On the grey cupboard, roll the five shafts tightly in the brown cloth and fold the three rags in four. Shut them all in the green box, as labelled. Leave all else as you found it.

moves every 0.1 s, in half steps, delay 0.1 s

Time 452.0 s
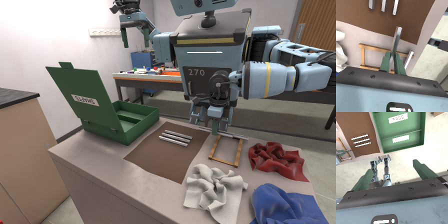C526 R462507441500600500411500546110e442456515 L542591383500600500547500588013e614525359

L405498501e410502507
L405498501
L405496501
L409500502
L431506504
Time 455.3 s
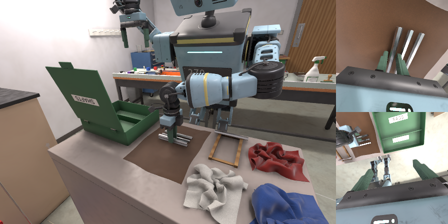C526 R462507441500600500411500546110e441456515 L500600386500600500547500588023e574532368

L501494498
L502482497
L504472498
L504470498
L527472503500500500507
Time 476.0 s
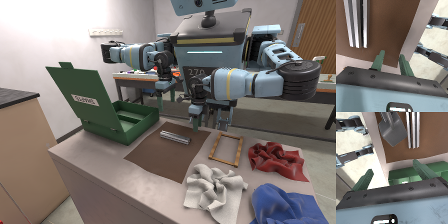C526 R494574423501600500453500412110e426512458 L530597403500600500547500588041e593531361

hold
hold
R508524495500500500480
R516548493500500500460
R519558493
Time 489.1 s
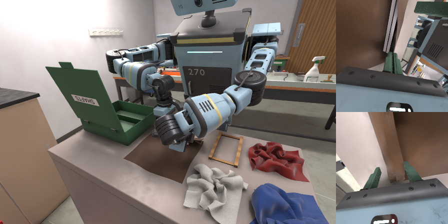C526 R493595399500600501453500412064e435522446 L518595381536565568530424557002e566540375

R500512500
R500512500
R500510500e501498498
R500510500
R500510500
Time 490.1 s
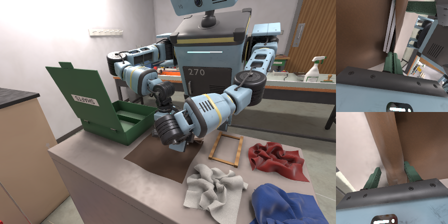C526 R493602399500600500453500412061e436525445 L518595381536564568530424557002e566540375

hold
R499500497500500500497
R498500496
R498500496500500500497
hold
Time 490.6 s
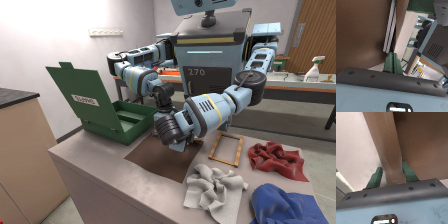C526 R492602399500600500453500412055e436525445 L518595381536564568530424557002e566540375

R499500497500500500497
hold
R500500500500500500497
hold
R500500500500500500497
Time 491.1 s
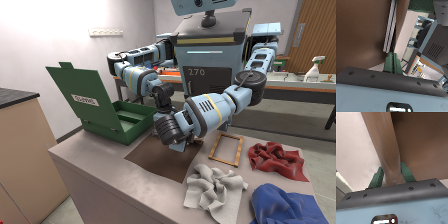C526 R492602398500600500453500412046e436525445 L518595381536564568530424557002e566540375

hold
R500500500500500500497
hold
hold
R500500500500500500497
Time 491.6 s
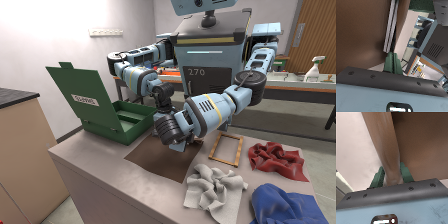C526 R492602398500600501453500412042e436525445 L518595381536564568530424557002e566540375

hold
R500500500500500500497
hold
R500500500500500500497
hold
R500500500500500500497
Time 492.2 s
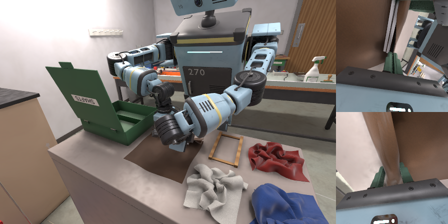C526 R492602398500600500453500412040e436525445 L518595381536564568530424557002e566540375

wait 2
L500500500500500500506
hold
L500500500500500500507
hold
R500500500500500500497 L499496497
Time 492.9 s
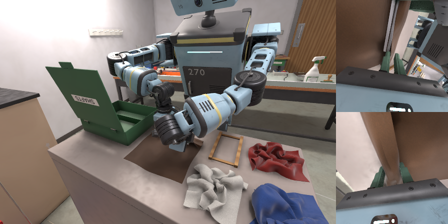C526 R492602398500600500453500412040e436525445 L518595381536565568530424557013e566540375

L497490493
L493486489500500500504
L493484489
L494484491496502502508
L495488497485502509500e526476474
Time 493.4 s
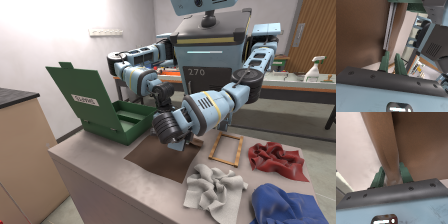C526 R492602398500600500453500412040e436525445 L517592378535565567530424557023e564538376

L497492501475500513508
L498490503474500515500
L495490504474500515508
L495490504474500515500
R500500500500500500497 L498492506474500515506
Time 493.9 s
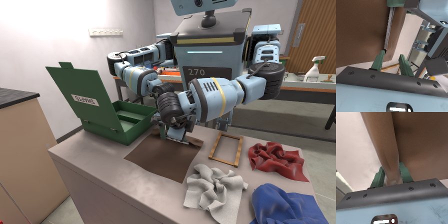C526 R492602398500600500453500412040e436525445 L515589379526584548540445574040e575531367

L501498510474500515500
L501502513475500513506
L501502513475500513500
L503504514477500514506e525480487
L503504514477500514500e521478489
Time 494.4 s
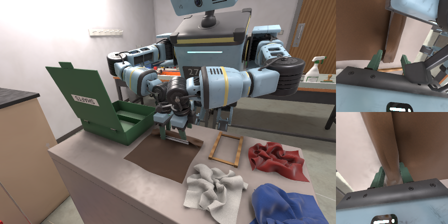C526 R492602398500600500453500412039e436525445 L515589382514595526545470584058e584527363

L501502513475500513506e519486493
L501502513475500513500e515488495
R500502500500500500497 L502508511478500512500
L502514508485500509500
R500500500 L501520506490500505500
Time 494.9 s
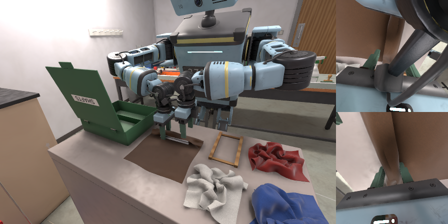C526 R492602398499600500453500412039e436525445 L516591386503600506547493588064e587524362

L501522506490500505500
L501520506492500505500
L501516503
L500512500
L500512500
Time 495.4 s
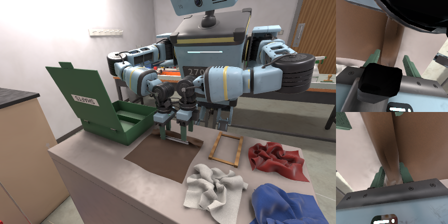C526 R492602398499600500453500412039e436525445 L516596386500600501547500588064e588526362

L500512500
L500512500
L500512500
L500512500
L500512500
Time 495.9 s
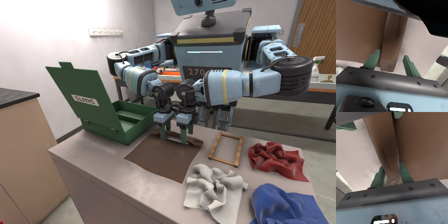C526 R492602398499600500453500412039e436525445 L516599387500600501547499588064e587528362

L500512500
L500512500
R500500500501500498497 L500512500
L500510500500500500497
R500500500500500500500 L498506499
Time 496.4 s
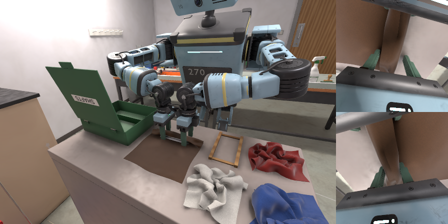C526 R492602398500600501453501412039e436525445 L516602386500600501547499588062e587530363

L497502498498500499497
L498500496
L499498497500500500497
L499500497
L499500497500500500497
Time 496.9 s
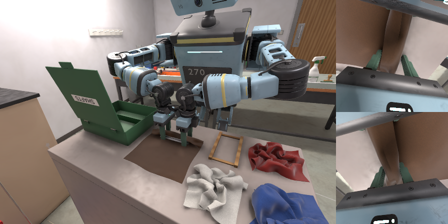C526 R492602398500600500453500412039e436525445 L516602386500600500547500588056e587530363

hold
L498500499500500500497
hold
L500500500500500500497
hold
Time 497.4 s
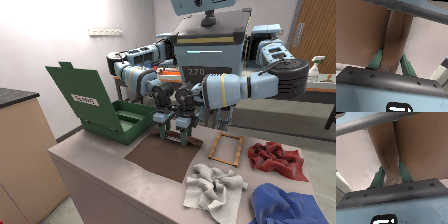C526 R492602398500600500453500412039e436525445 L515602385500600500547499588047e587530363

L502500501500500500497
R500500500500500500497
L500500500500500500497
hold
L500500500500500500497
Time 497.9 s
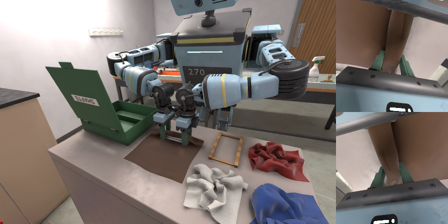C526 R492602398500600500453500412039e436525445 L516602385500600500547500588041e587530363

hold
R500500500500500500497 L500500500500500500497
hold
R500500500500500500497 L501500503500500500497
hold
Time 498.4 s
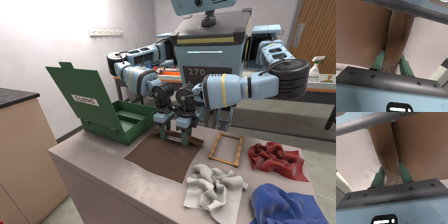C526 R492602398500600500453500412039e436525445 L516602385500600500547500588039e587530363

L500500500500502500497
L500500500
R500502500500500500497 L500500500502500501497
hold
R500502500 L500502500500500500497
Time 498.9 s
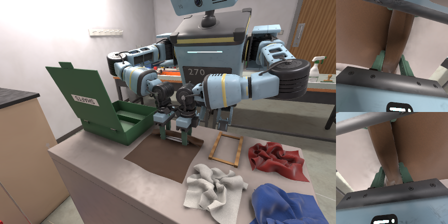C526 R492602398500600500453500412039e436525445 L516602385500600500547500588039e587530363

R500502500500500500505
hold
R500500500501500498508 L502500501501502498497
hold
R500500500500500500500 L499500502500500500500
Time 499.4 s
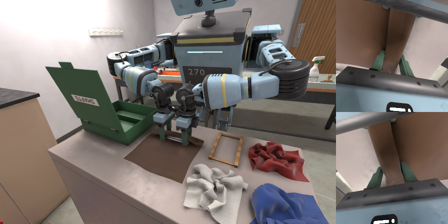C526 R492602398500600501453501412052e436525446 L516602385500600500547500588039e587530363

R500492500
R502480501 L500500500500500500497
R500472500
R499472502
R501472503 L500502500500500500497
